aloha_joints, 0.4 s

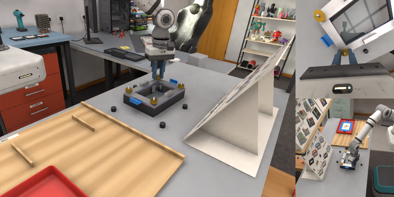R joints -44 53 76 0 51 79, 527 456 61, 0 0 -100, -56 -83 0, 22. Torso joints 569. Base. Camera 881 -238 369, -44 77 -47, 85 52 6
[-0.775, 0.928, 1.327, -0.003, 0.889, 1.375, 0.20, 0.569, 0.000, 0.000, 0.000]

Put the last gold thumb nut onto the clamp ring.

[-0.772, 0.930, 1.328, 0.002, 0.888, 2.289, 0.12, 0.569, 0.000, 0.000, 0.000]
